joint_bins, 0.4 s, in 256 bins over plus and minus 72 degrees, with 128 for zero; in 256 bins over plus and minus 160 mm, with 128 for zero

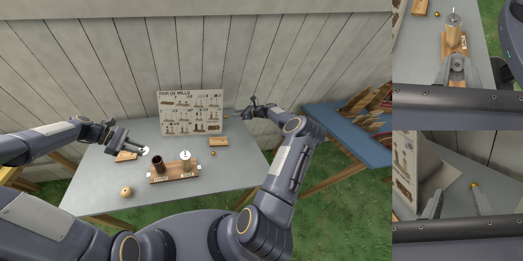R joints 34 54 9 53 39 53 83, 699 -387 118, 64 55 -54, 65 -76 -1, 48. L joints 13 19 -1 99 30 78 59, 414 174 223, -10 -78 -62, -99 13 0, 21. Torso joints 523. Base. Camera 52 -13 697, 67 -10 -73, -15 -99 0

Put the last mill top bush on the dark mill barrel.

124 145 129 113 134 112 131 111 128 128 128 128 128 128 128 0 128 128 128 128
